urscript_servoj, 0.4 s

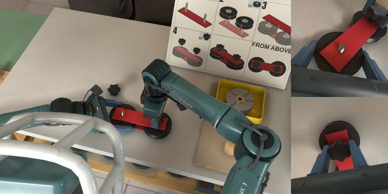R joints 88 17 -86 84 -92 93 159, 491 -33 55, 0 0 -100, -100 5 0, 38. L joints 56 53 -72 115 -118 35 8, 490 78 21, 48 -67 -57, -82 -58 -1, 88. Torso joints 259. Camera -56 -189 922, 57 20 -80, 28 -96 -3
servoj([1.5369, 0.2964, -1.4974, 1.4588, -1.6118, 1.6278, 2.7777]) # right
rq_move(166) # right
servoj([0.9850, 0.9265, -1.2562, 2.0129, -2.0649, 0.6028, 0.1312]) # left
rq_move(51) # left
set_torso([0.259])

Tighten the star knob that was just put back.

servoj([1.5345, 0.3012, -1.4937, 1.4611, -1.6093, 1.6233, 2.7752]) # right
rq_move(136) # right
servoj([0.9844, 0.9254, -1.2572, 2.0115, -2.0659, 0.6031, 0.1306]) # left
rq_move(72) # left
